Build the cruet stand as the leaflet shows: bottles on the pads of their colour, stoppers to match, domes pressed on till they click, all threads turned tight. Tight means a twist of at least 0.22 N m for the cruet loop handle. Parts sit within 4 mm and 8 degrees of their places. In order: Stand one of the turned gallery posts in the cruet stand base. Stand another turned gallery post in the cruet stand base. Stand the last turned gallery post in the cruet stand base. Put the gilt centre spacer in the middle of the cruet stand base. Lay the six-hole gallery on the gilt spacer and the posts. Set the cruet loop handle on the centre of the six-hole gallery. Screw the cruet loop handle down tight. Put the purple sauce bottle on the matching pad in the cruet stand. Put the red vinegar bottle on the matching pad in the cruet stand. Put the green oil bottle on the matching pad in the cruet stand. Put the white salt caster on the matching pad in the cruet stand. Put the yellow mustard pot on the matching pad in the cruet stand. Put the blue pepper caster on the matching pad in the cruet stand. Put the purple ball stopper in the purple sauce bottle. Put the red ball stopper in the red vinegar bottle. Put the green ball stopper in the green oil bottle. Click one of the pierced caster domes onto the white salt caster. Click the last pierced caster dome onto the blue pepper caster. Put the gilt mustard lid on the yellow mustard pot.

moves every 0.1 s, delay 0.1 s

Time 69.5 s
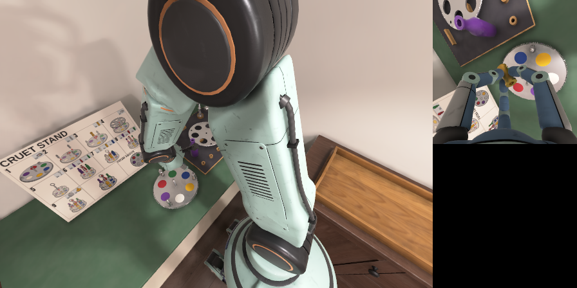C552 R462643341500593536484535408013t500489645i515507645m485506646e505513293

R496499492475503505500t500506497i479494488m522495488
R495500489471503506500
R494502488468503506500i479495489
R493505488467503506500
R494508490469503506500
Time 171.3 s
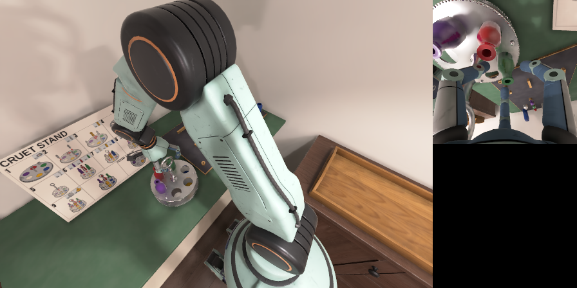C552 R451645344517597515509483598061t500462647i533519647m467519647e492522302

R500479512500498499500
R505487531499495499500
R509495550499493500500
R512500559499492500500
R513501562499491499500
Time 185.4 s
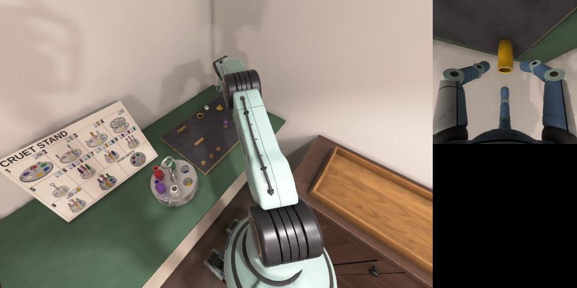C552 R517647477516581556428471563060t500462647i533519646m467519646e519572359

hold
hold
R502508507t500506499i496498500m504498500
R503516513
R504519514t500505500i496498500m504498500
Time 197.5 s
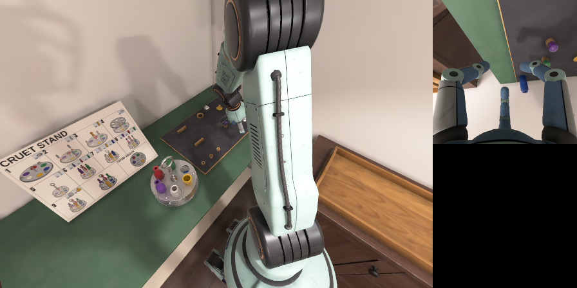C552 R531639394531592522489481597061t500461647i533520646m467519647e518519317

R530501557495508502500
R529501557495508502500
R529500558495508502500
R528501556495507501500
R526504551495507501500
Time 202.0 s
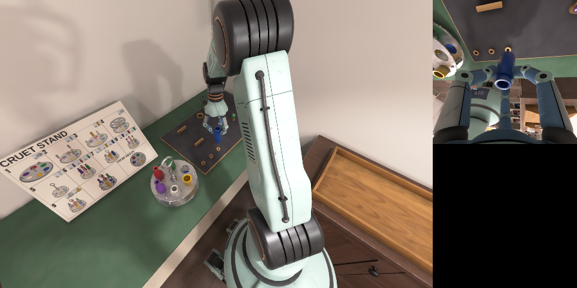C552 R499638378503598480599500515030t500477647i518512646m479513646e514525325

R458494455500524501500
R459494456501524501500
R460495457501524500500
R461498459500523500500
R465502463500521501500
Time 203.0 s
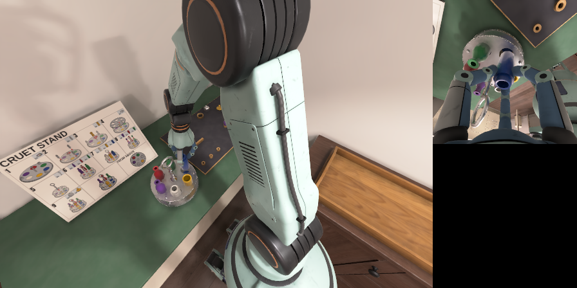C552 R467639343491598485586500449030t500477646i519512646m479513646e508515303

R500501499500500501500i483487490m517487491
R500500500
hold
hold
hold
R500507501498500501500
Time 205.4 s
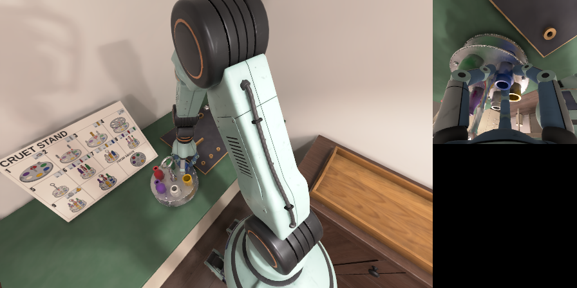C552 R467655343487597481586501449039t500472647i522513646m475515646e502523314

Rt500497500m498501501
hold
Ri501500500m500499500
R500498500
R501490502
R503482504
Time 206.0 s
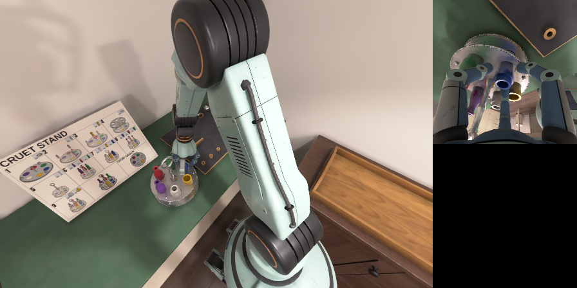C552 R467654343487597481586501449048t500467647i528516646m472516646e502523313

R504477504
R504476506500499500500
R510479516502494500500
R517484529504489500500
R524493540504485500500
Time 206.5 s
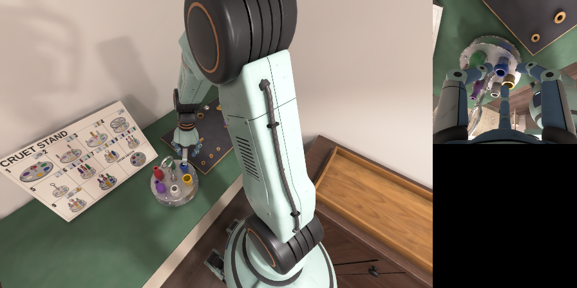C552 R471642350488598483589503454049t500467647i528516646m472516646e508518309

R528501548505484500500
R530507551505484500500
R531509551505483499500
R531509551505483499500
R531510551506483499500
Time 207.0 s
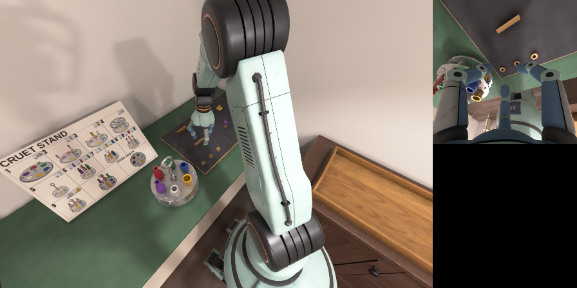C552 R486643377492599488599506484049t500467647i528516646m472516646e511523320

R531510551506483499500
R531510552505483498500
R529510550505484498500
R529511549505484498500
R528513546505484498500
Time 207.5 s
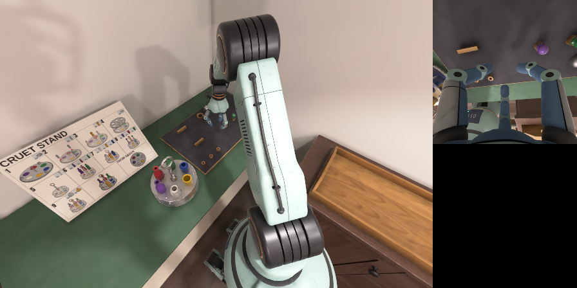C552 R503649405497600495599504516049t500467647i528516646m472516646e515535336

R523515539504486498500
R515517527503489499500
R508517515502493499500
R504512507502497499500
R501506503
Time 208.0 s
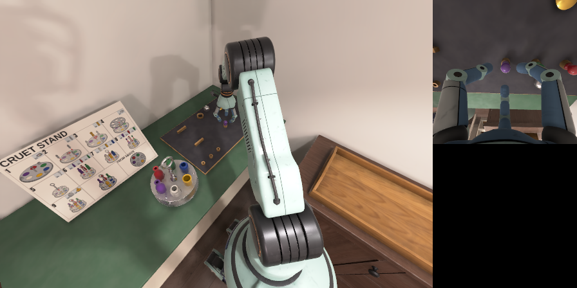C552 R512657421500600499593500536049t500467647i528516646m472516646e519548348

R500502501501499500500
hold
hold
R499512499t500505500i496498500m504498500
R498522498500500501500
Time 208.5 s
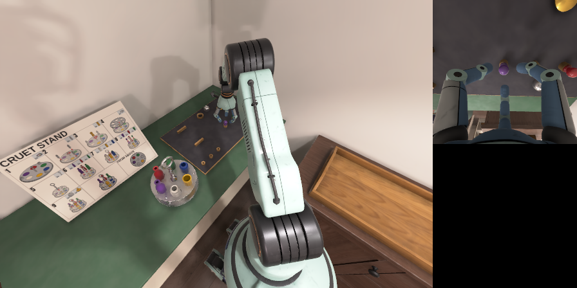C552 R513658421500600501593499537048t500468647i528516646m472516646e519548348

R499516499t500505500i496498500m504498500
R500505500t500505500i496498500m504498500
Rt500505500i496498500m504498500
Rt500505500i496498500m504498500
R500500500t500505500i496498500m504498500
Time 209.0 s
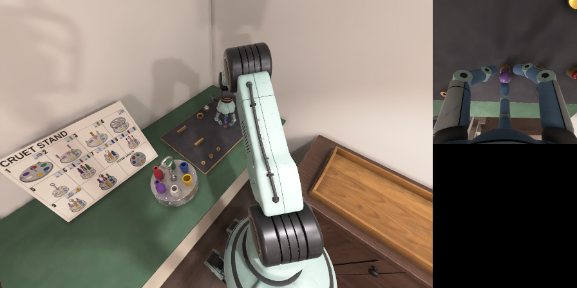C552 R512664421500600500593500537033t500476647i521513646m478513646e519551350

Rt500505500i496498500m504498500
Rt500505500i496497500m504498500
Rt500505500i496497500m504498500
Rt500505500i496497500m504498500
Rt500505500i496498500m504497500
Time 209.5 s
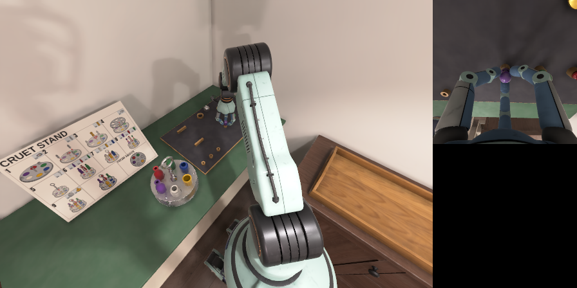C552 R512664421499600500593500537020t500484647i516509647m484510647e519551350

Rt500502499i497499499m502498499
Rt500507496i491495495m509494495
Rt500511493i486491491m515491491
R500499500t500513493i484491490m516491490
R500490500i485491491
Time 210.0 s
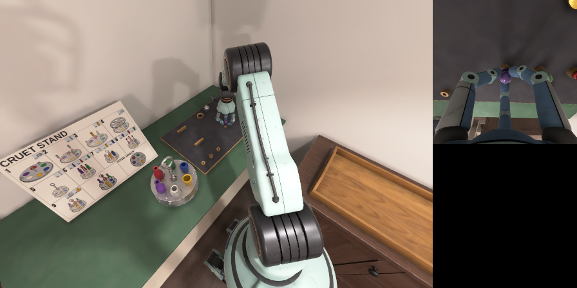C552 R512664421499600500593500537016t500486646i514508646m485509646e519551350

R499479499m515491491
R496469496m515491492
R490463490
R477463479
R467467468
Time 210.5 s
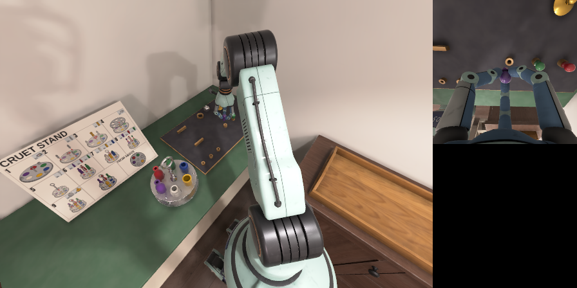C552 R509649417499600501593500537015t500486646i514508646m485509646e519543344

R460472461
R458477459
R458479458
R459480457
R461480457
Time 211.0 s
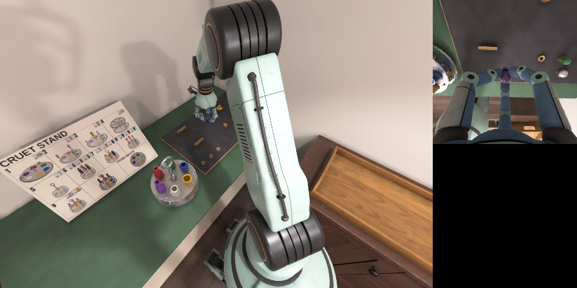C552 R487635395500600501593500537015t500486646i514508646m485509646e511528327

R462480456
R463480453
R466480452i484493491
R468479450
R470480449
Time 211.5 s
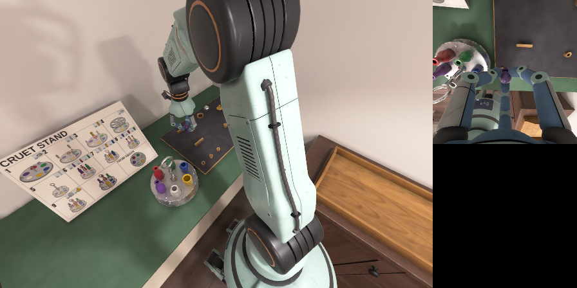C552 R467624370500600501593500537015t500486646i514508646m485509646e508518308

R472480448
R473480446
R476480447
R476482446499500500500
R477491445
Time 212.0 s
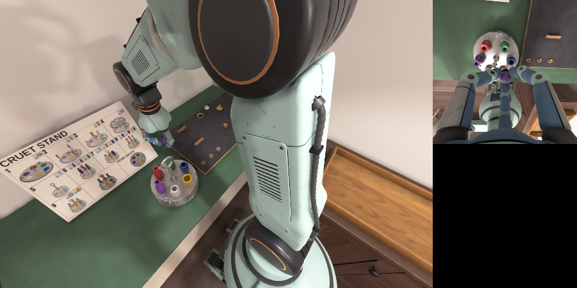C552 R453613340500600501593500537015t500486646i514508646m485509646e512511292

R478504448
R484527463
R490545480
R496542493
R499528498
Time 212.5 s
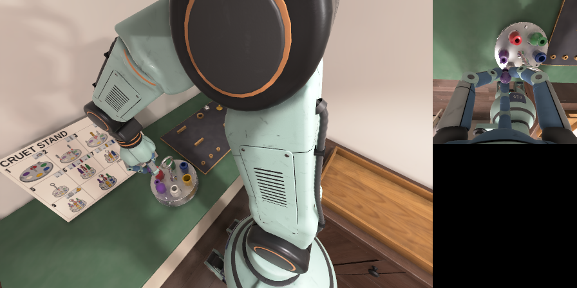C552 R445624320500600500593500537015t500486646i514508646m485509646e510511288

R500516499
R500506500
R500502500
hold
hold
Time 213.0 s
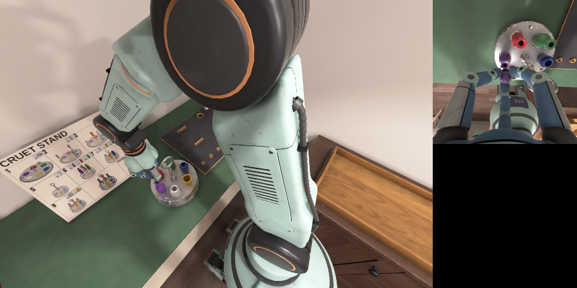C552 R445630320500600500593500537015t500486646i514508646m485509646e505513291

R500509499501500499500
R500517498501500498500
R500516499500500498500
R501513500
R500511500
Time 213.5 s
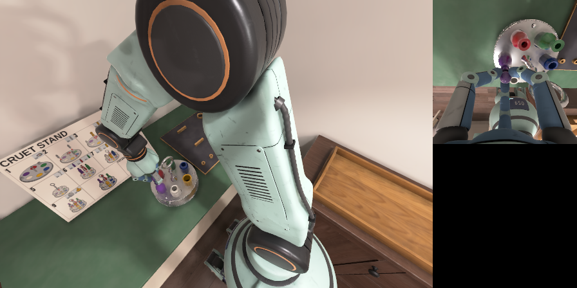C552 R445636319502600501593498537015t500486646i514508646m485509646e502514292

R500511500
R500507500
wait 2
Rt500506497i492496496m508495496
Rt500501500i499500500m501500500
Rt500498500i502501500m498501500
Rt500496500i503502500m497502500
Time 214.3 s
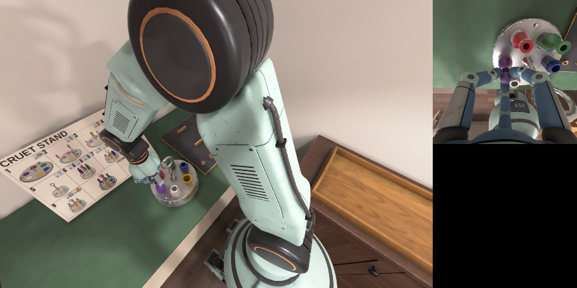C552 R445640320502600501593498537017t500486646i514509646m485509646e499516293

Rt500487500i509505500m491505500
Rt500487500i510506500m490506500
Ri507504500m494503500
Rt500496500
Ri501500501
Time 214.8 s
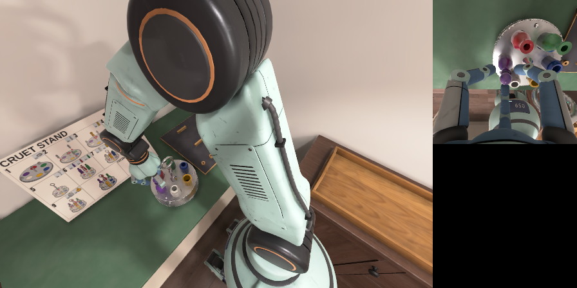C552 R445640319502600501593498537041t500472646i524514646m475515646e499516293

hold
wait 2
R500494500
R500484500
R500474500
R500467499500501500500
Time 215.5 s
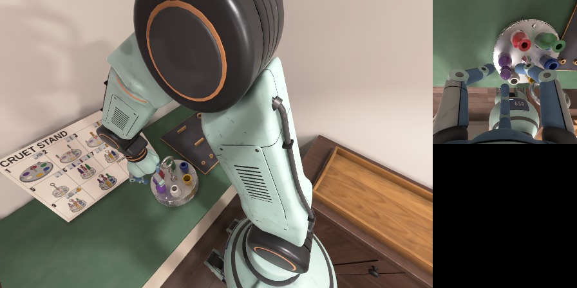C552 R445635319502600501593498537042t500471646i525514647m475515646e501515292

R502459504500502500500
R505451512500502500500
R512458526500503499500
R520480543500504499500
R525501554500504500500
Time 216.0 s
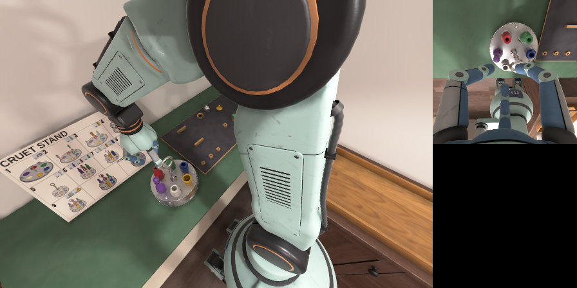C552 R449613328502600501594498533042t500471646i525514647m475515646e512510288

R526512558500504500500
R526517556500504500500
R528519555501504500500
R530520555501504500500
R532520554501504499500
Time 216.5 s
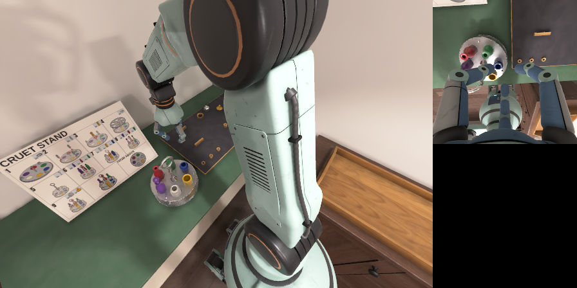C552 R463620358501600500597499526042t500471646i525514647m475515646e510513299

R534520553501504499500
R535520551501504500500
R538520550501504500500
R539520548501504500500
R541520546501504500500
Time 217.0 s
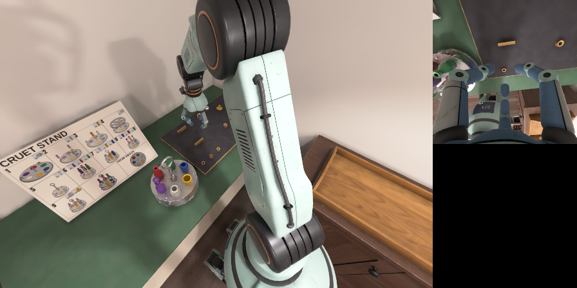C552 R482630387501600500598499518042t500471646i525514647m475515646e509522317

R544520545501504500500
R544520543501504500500
R545520543501504500500
R544521541501503500500
R540522538501503500500
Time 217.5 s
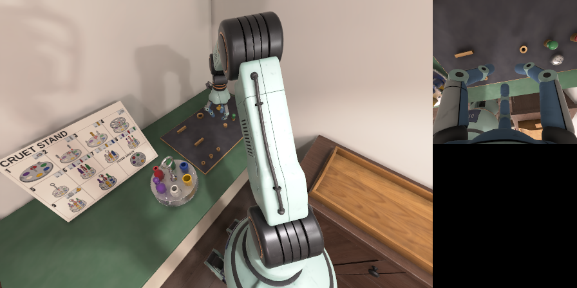C552 R506641411500600500599500511042t500471646i525514647m475515646e516534335

R533524531501503500500
R523527521501503499500
R512521511
R504510503
R500502500501500500500
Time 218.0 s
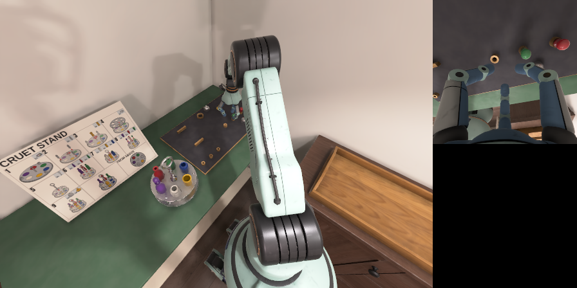C552 R519652423500600500600500506042t500471646i525514647m475515646e523547348

hold
R500501500
hold
hold
B500500499
hold
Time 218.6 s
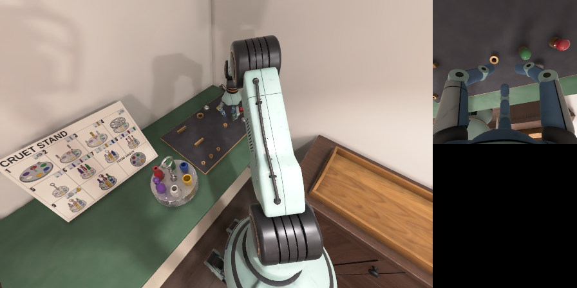C552 R519652424500600501600500506042t500471646i525514647m475515646e523547348

B500499499
hold
hold
hold
hold
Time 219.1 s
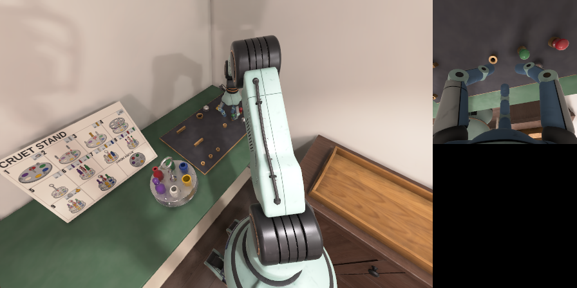C552 R519652423500600501600500506042t500471646i525514647m475515646e522547348

R505492507500501500500
R511486516
R521491530500502500500
R529501542500504500500
R530510545500504500500
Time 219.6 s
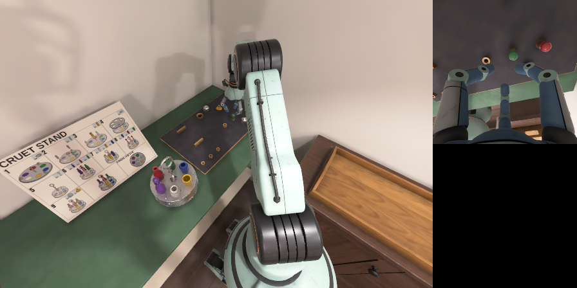C552 R524648431500600501600500504042t500471646i525514647m475515646e526551351

R528516541500503500500
R519518527500502500500
R510518514
R504512506501501500500
R502506502
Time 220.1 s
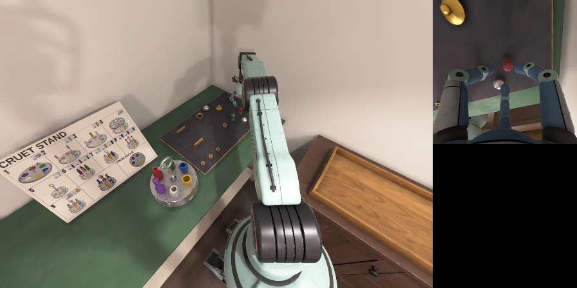C552 R535656448500600499600500499042t500471646i525514647m475515646e534580363

hold
R500501501
hold
hold
R499511501t500504501i495497500m504498501
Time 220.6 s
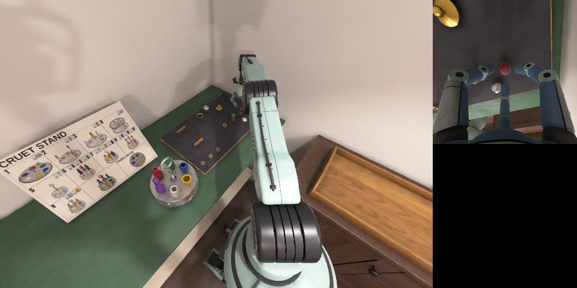C552 R536658449500600500600500499042t500471646i525514647m475515646e535582363

R499520502
R500515502t500504500i495497500m504498500
R501505500t500506500i495497500m505497500
Rt500506500i495497500m505497500
R500500500t500505500i495497500m505497500
